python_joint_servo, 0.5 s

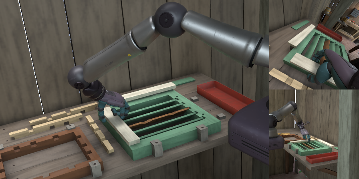R joints -28 71 16 50 133 -85 -25, 621 241 52, 21 -1 -98, -18 -98 -2, 52, tips 15 13 124, 24 80 125, 7 80 125, -10 40 66, -22 39 59. Torso joints 697. Base. Camera -462 804 680, 78 -48 -40, -56 -82 -10
arm.servo_j([-0.483, 1.237, 0.278, 0.877, 2.324, -1.489, -0.433])
arm.gripper.move(0.052)
arm.move_thumb(0.015, 0.013, 0.124)
arm.move_index(0.024, 0.080, 0.125)
arm.move_middle(0.007, 0.080, 0.125)
arm.move_ring(-0.010, 0.040, 0.066)
arm.move_little(-0.022, 0.039, 0.059)
torso.move(0.697)
base.move(0.000, 0.000, 0.000)

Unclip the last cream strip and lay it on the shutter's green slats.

arm.gripper.move(0.039)
arm.move_thumb(0.015, 0.020, 0.124)
arm.move_index(0.024, 0.072, 0.125)
arm.move_middle(0.007, 0.072, 0.125)
arm.move_ring(-0.010, 0.040, 0.067)
arm.move_little(-0.021, 0.039, 0.059)
